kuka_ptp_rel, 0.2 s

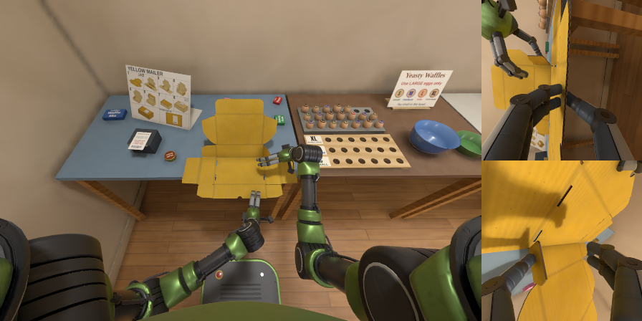R joints 4 7 108 15 -77 -114, 588 -118 889, 23 76 -61, -66 58 47, 78, tips 0 -49 146, 12 46 147, -12 46 146. L joints -59 -13 108 -30 -71 53, 435 -69 826, 96 -17 -21, -20 4 -98, 0, tips 0 8 144, 12 -6 145, -12 -6 146. Torso joints 579. Base. Camera 104 -1 1574, 57 0 -82, 0 -100 0

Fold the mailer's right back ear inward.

R: PTP_REL {A1 -5.05, A2 0.54, A3 0.12, A4 -6.82, A5 -2.55, A6 9.15}
R: GRIP(74.7)
R: SET_thumb({thumb_x 0.0, thumb_y 0.9, thumb_z -0.1})
